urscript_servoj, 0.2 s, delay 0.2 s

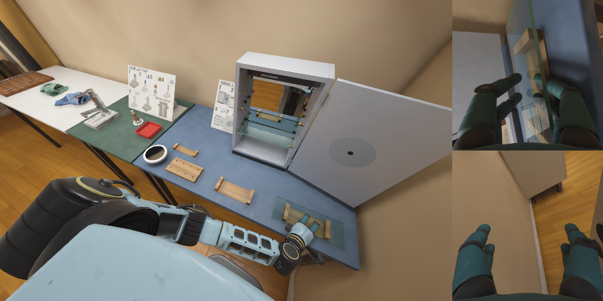R joints -9 5 -34 33 18 -87 -51, -76 -240 616, -89 -22 -40, -1 89 -46, 112, tips 19 -66 131, 19 66 131, -19 66 131, -19 -66 131. L joints 20 -3 -80 74 137 56 -97, 431 -156 835, 83 -31 -47, -44 16 -88, 18, tips 19 17 131, 19 -17 131, -19 -17 131, -19 17 131. Torso joints 782. Base. Camera 119 37 1479, 56 33 -76, 50 -87 0
servoj([-0.1649, 0.0925, -0.5960, 0.5801, 0.3209, -1.5203, -0.8934]) # right
rq_move(0) # right
set_thumb([0.019, -0.066, 0.131]) # right
set_index([0.019, 0.066, 0.131]) # right
set_middle([-0.019, 0.066, 0.131]) # right
set_ring([-0.019, -0.066, 0.131]) # right
servoj([0.3498, -0.0438, -1.4004, 1.2873, 2.3903, 0.9693, -1.7009]) # left
rq_move(214) # left
set_thumb([0.019, 0.017, 0.131]) # left
set_index([0.019, -0.017, 0.131]) # left
set_middle([-0.019, -0.017, 0.131]) # left
set_ring([-0.019, 0.017, 0.131]) # left
set_torso([0.782])
set_base([0.000, 0.000, 0.0000])

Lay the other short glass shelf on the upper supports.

servoj([-0.1646, 0.0923, -0.5960, 0.5792, 0.3210, -1.5200, -0.8936]) # right
servoj([0.3518, -0.0431, -1.3982, 1.2866, 2.3943, 0.9660, -1.7034]) # left
rq_move(235) # left
set_thumb([0.019, 0.013, 0.131]) # left
set_index([0.019, -0.011, 0.131]) # left
set_middle([-0.019, -0.011, 0.131]) # left
set_ring([-0.019, 0.018, 0.131]) # left
